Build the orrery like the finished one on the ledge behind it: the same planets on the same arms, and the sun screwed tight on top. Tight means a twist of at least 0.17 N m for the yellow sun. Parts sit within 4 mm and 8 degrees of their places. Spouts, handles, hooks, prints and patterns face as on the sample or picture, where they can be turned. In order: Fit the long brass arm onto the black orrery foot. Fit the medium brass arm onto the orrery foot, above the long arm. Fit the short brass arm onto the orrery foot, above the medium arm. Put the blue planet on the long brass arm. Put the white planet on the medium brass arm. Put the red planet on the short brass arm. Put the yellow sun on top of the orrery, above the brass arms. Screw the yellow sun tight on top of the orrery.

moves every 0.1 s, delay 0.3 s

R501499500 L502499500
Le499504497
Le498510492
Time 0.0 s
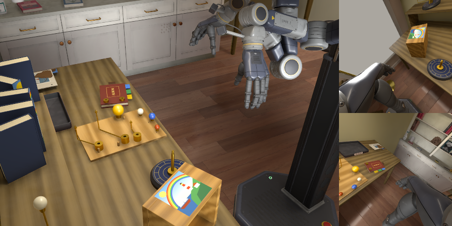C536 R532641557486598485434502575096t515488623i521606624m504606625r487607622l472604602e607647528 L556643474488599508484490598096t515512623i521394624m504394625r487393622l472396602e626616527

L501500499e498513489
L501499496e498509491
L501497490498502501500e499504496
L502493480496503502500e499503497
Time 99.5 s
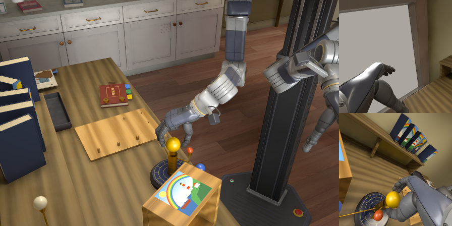C536 R502676453488599499401488492050t515514624i524578625m506579625r490542558l479540554e558653529 L576618373466585461472531591096t515512623i521394624m504394625r487393622l472396602e587629480

R500499501499475500500r500499503l501500502
R500499500500484500500l501500501
R501499500500486500500r500501501
R501499501500487500500r500501501
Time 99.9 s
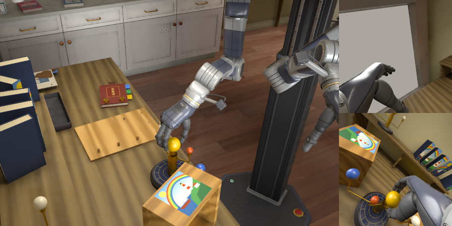C536 R502676453490599493420488441050t515514624i524579625m506580625r490539563l478539558e559654540 L576618374466585461473531591096t515512623i521394624m504394625r487393622l472396602e587629480

R500500502500487500500r500501501
R500500502499486500500
R501500501499487500500r500500501
R501500501500484500500
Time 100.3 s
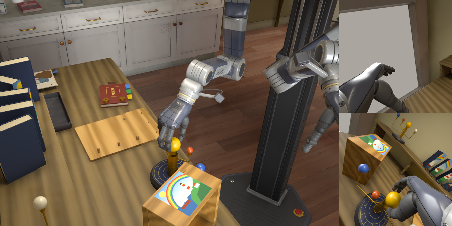C536 R502676453492599491435488425050t515514624i524579625m506580625r490540565l479539559e559654541 L576618373466585461472531591096t515512623i521394624m504394625r487393622l472396602e587629480

R500500501501474500500
R500499501500464500500
R500499500499457500500
R500499500500450500500
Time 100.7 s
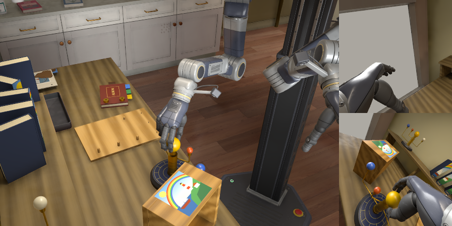C536 R502676453495599489458488410050t515514624i524579625m506580625r490540566l479539559e559654538 L576618373466585461472531591096t515512623i521394624m504394625r487393622l472396602e587629480

R500499499500444500500e463485448
R500498499499442500500
R500498500499445500500t500505500i499495500m500495500
R500498501500454501500t500501500
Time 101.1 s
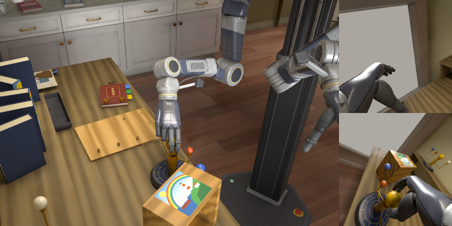C536 R502676453503599489524488404050t515514624i524579625m506580625r490540566l479539559e548651521 L576618373466585461472531591096t515512623i521394624m504394625r487393622l472396602e587629480

R500499501501473501500i500495500m500495500
R501499501501503500500t499499500i500495500m500495500
R503500501500529500500t499501500i500499500m500499500
R503500501500546500500t500509499i499497499m500497499r500500499l500500499
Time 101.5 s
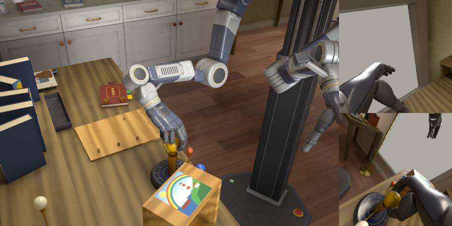C536 R501676453510599492583487445044t516515624i523574625m506575625r490540566l479539559e533642509 L576618373466585461473531591096t515512623i521394624m504394625r487393622l472396602e587629481

R502500501500555500500t501516498i499494499m500495498r500500497l500500497
R502500501500558500500t502520497i499492499m500493498
R502500501500555501500t502518497r500500497l501500497
R502500500500548501500t502519497i499489498m500490498r500500497
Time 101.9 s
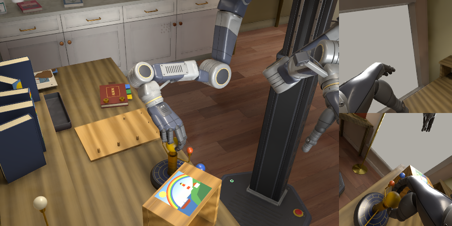C536 R502676453507599490557487419042t514516624i524572625m506573625r490540566l479539559e542648516 L576618373466585461473531591096t515512623i521394624m504394625r487393622l472396602e587629481

R502500500500543500500r500500497l501501498
R502500500500542500500r500500497l500500498
R502500500500541501500t503519496m499490497r500500497l500500498
R502500500500541501500
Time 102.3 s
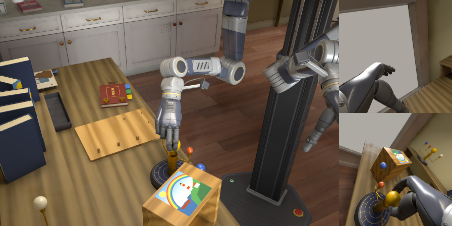C536 R502676453497599488473488404039t514518624i524572626m506572625r490540561l479539555e559654538 L576618373466585461472531591096t515512623i521394624m504394625r487393622l472396602e587629480

R502500499500534501500r500501498l500501498
R501499499500524501500
R501499500500518500500
R501499500500517500500r499501499l500501499
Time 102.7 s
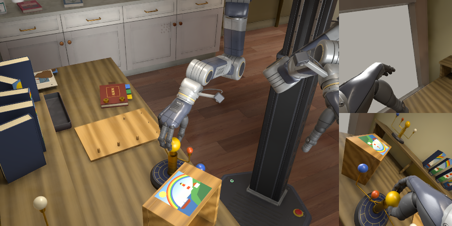C536 R502676453491599491427488432038t515518625i524572626m506572625r491540559l479540553e559654541 L576618373466585461472531591096t515512623i521394624m504394625r487393622l472396602e587629480

R501499500500517500500
R501499500500517500500
R501499500500517500500t501517497i499492498m500492497r500501499
R501499500500522500500t501507499i500496499m500497499
